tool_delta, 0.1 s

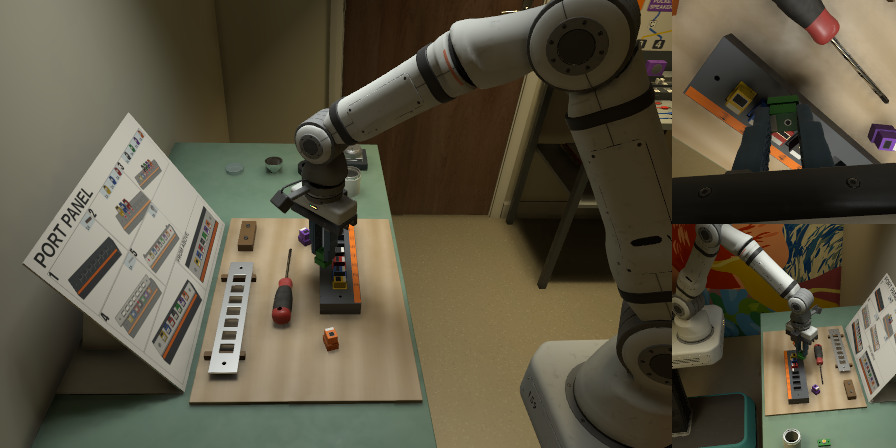R -6 579 688, 1 100 -1, -75 1 66, 20. Base. Camera 674, 2 60 80, 100 -3 0

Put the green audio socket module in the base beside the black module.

R463514500500499459480
